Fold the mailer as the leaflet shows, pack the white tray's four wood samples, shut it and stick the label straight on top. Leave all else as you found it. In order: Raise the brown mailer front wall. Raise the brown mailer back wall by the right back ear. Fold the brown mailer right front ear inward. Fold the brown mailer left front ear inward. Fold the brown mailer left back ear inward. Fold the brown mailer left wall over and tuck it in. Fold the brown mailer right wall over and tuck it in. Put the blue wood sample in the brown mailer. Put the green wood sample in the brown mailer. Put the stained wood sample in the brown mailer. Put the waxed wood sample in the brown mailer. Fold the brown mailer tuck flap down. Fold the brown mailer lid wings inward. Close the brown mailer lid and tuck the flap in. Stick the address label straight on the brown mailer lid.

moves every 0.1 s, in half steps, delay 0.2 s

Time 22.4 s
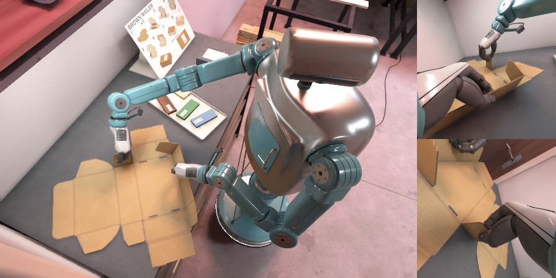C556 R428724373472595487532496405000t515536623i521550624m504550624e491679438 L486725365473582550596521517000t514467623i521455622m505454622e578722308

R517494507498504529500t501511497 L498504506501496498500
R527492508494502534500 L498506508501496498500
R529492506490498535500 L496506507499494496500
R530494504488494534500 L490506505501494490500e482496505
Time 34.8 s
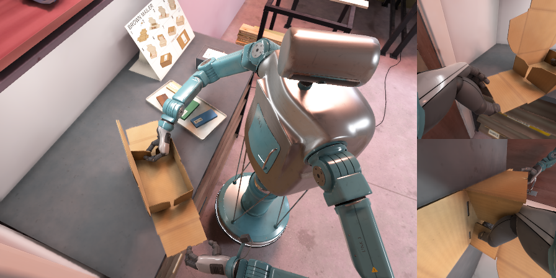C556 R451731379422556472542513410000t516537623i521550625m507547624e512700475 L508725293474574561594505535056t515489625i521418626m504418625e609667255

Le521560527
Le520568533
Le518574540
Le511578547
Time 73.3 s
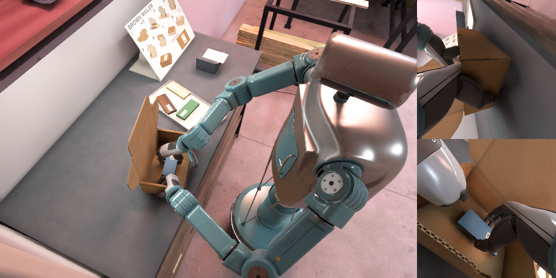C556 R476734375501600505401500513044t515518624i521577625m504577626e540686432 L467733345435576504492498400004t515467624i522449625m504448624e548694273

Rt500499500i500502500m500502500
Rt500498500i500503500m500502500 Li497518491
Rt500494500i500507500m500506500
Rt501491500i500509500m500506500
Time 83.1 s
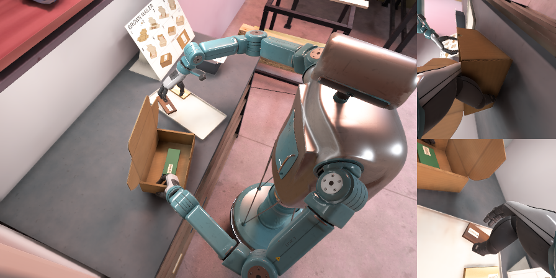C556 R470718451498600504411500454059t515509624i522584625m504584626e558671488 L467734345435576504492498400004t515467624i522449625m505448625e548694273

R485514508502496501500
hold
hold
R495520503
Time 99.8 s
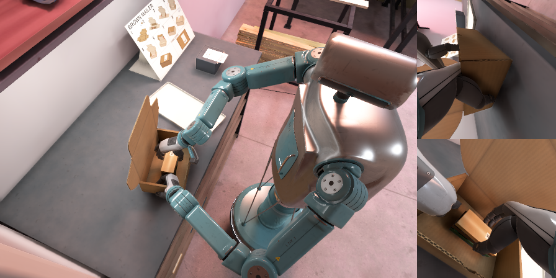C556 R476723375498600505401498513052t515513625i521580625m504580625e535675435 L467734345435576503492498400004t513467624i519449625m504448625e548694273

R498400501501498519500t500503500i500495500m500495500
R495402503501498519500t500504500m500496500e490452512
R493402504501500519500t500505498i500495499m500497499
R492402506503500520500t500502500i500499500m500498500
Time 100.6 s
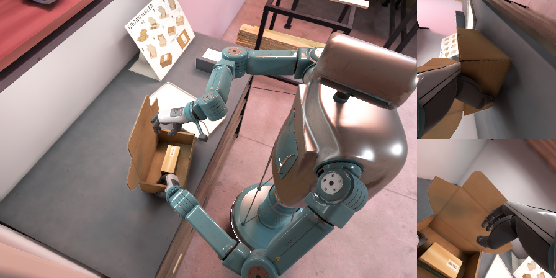C556 R473680377470595507406469512024t515528624i521566625m504566625e532657440 L467734345435576503492498400004t513467624i519449625m504448625e548694273

R459416511501500519500e501458502
R447430512501498519500
R447478510501498519500
R456530508501500517500t500503500i500498500m500497500
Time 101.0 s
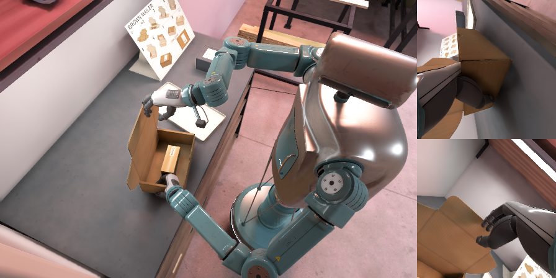C556 R466660379456590507411456512024t515527625i521567625m504566625e532647440 L467734345435576503493498400004t513467624i519449625m504448625e548694273

R473554507501500511500t500506500i500495500m500495500
R489548503i500495500m500495500
R498528499t500506500i500495500m500494500
Rt500505500i500495500m500494500
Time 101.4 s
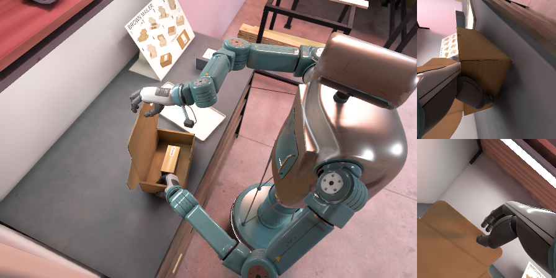C556 R456662380447584507417446511020t515530625i521565625m504564626e532650440 L467734345435576503492498400004t513467624i519449625m504448625e548694273

Rt500505500i500495500m500494500
Rt500506500i500494500m500494500
Rt500506500i500494500m500494500
Rt500501499m500499499
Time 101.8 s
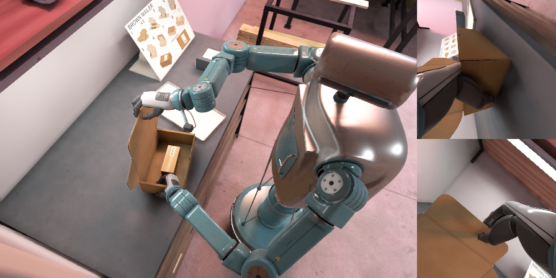C556 R456665380446584507417446511006t515536625i521558626m504557626e532652441 L467734345435576503492498400004t513467624i519449625m504448625e548694273

Rt501513495i499492496m501496497
R502504501501500502500t503526488i498484492m501492495
R521512498502500515500t505536481i498479489m501488494
R543522496504500528500t505534482e503522520
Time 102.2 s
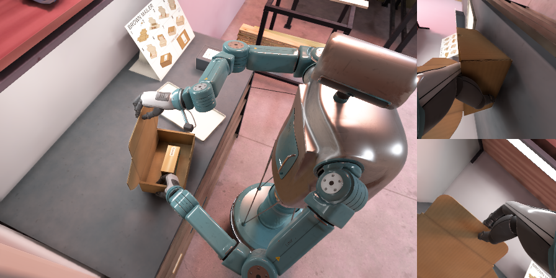C556 R456665380446584507417446511002t515537625i521555626m504554625e532652441 L467734345435576503493498400004t513467624i519449625m504448625e548694273

R547532495505500535500t505532484m500488494e503528518
R538540497505502535500t504530484m500487493e504534509
R528550498507502535500t504528485i499478489
R521558498507500533500t504528485i499478489m502487493
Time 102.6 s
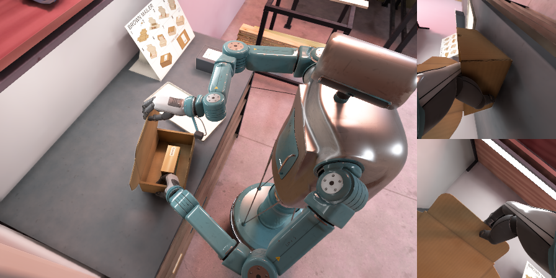C556 R463667379432573509428432510000t515543623i521555625m504555626e532655444 L467734345435576503493498400004t513467624i519449625m504447625e548694273

R515570500507500533500
R508580500505500533500
R500576500505502535500e510548480
R496564501505500533500t504530483i499479490
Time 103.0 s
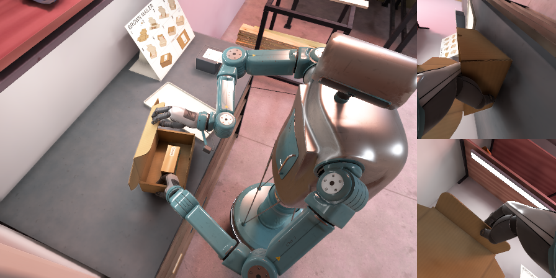C556 R468674379415552511449414507000t515545622i520556625m505557626e533664444 L467734345435576503493498400004t513467624i519449625m504447625e548694273

R494548500505500518500
R496534501t504530484i499478489
hold
hold
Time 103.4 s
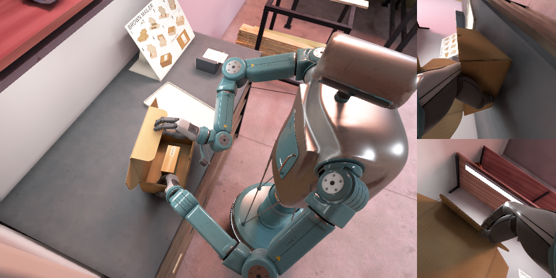C556 R468683379405528513472404504000t516542623i521556625m506559626e535671440 L467734345435576503493498400004t513467624i519449625m504447625e548694273

Rt502517492i500487495m499490496 Lt500485495i501511495m500504498
Rt500502500i501499500m500499500 Lt500499500i500501500m500501500
Rt500499500i501501500m500501500 Lt500501500i500499500m500499500
Rt500499500i500500499m501501500 Lt500501500i499499500m500498500
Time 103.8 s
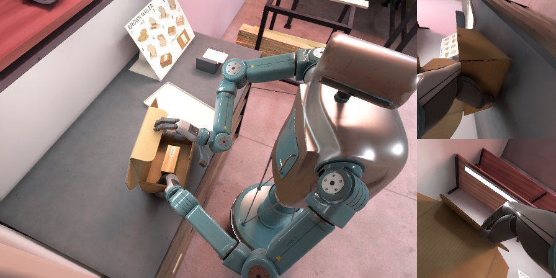C556 R468683379405527513473404504001t516542623i520557625m505559626e535672439 L467734345435576503493498400004t513467624i519448625m504447625e548694273

Rt500499499i500499499m501500499 Lt500501499i499498499m500498499
Rt500499499i500500499m500500499 Lt500502500i499498500m500497500
Rt500497499i499501499m500501499 Lt500507499i500485500m500490500
Rt500497500m500501499 Lt501507500i502485499
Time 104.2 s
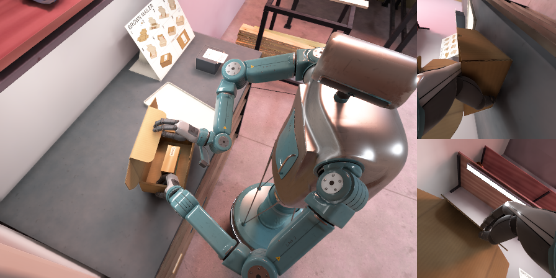C556 R468685379405530513471404504008t516539624i521561626m506563627e535672440 L467734345435576504492498400009t513470624i518446625m504445625e548694273

Rt500498500 Lt502506500i503491499
Lt501501501i502499500m500497501
R513498499t500492501i500504500m500505499 Lt501498501i501502501
R544486500t500491501i500505500m499505499e507518519 Lt500495500
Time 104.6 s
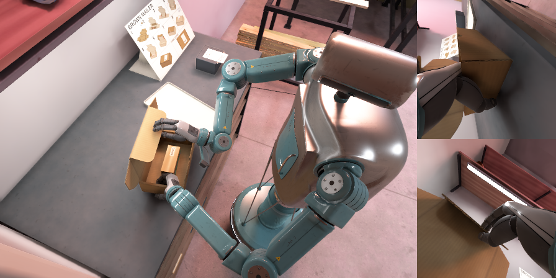C556 R468686379406530513470405504013t515537623i521564625m506565626e535672440 L467734345435576503492498400027t514476624i520433625m504436625e548694273

R557478512495500496500t500492501i500505500m499504499e515532534 L508484494t500498500i501499500m500498500
R540484534483500487500m498502499e521536550 L525448484502500499500
R521490550474500480500t500498500e523526559 L535420479508498494500
R513496558473498480500i501499499m498499499e520514560 L535416481514496487500
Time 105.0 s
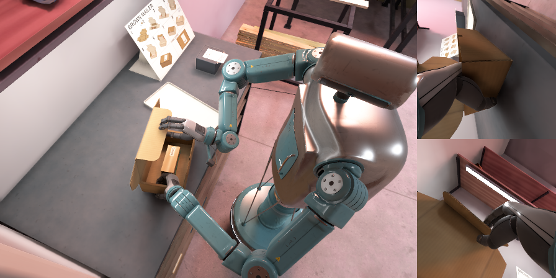C556 R475683379406532512468405505027t515529624i521570626m505571625e536676443 L468733344435576503492498400024t515474624i521434625m504434626e548694272

R508496559471498479500t500499500i501498499m499498499 L524432482518490482500
R504498559471500479500m499497500 L508456479520482481500
R502498559471500477500i500498500m500496500 L496474478522476481500
R499500560471500477500e525494559 L492480477523474484500
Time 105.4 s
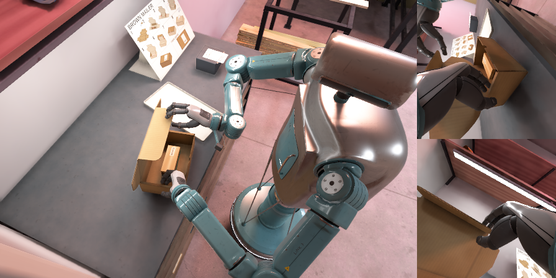C556 R479682390412547503454414523029t515527624i521570625m503572624e541679456 L475717340441580508497507400026t515474624i521433625m504433625e551687264

R495498559471498479500m501496500e527490558 L490482476521474483500
R491498560471500479500i499497500e530490556 L490482476521474483500
R489498559471500477500e532490555 L488480478521474483500
R485500558471498477500e533488553 L488480478521474483500
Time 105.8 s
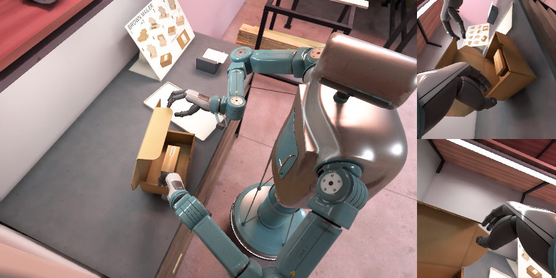C556 R479682403421561491441429539027t515527624i522569625m503568625e546678469 L474712335450586511517522404026t515474624i521433625m504433625e554686261

R481502557473498480500e532486549 L487480480521474483500
R476502555473498480500i500501500e530484542 L487480480521474483500
R472502552471500479500e527484537 L485480479521474485500
R469506549471500477500 L485480479521474485500
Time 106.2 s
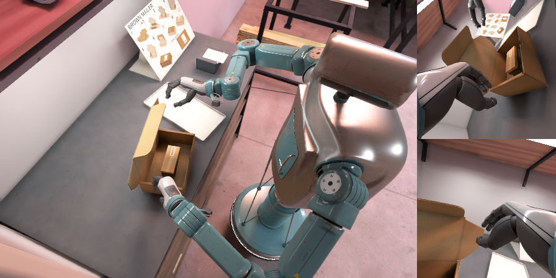C556 R476682415432570476430450552025t515527624i521567625m504567625e553676480 L472707331458589517538534414026t515474624i521433625m504433625e555685259

R462508545471498477500 L485482481521474483500
R456512537471498479500 L483480480520474483500
R455518520471498479500 L482480482520474483500
R460524495473500480500 L482480484521474483500
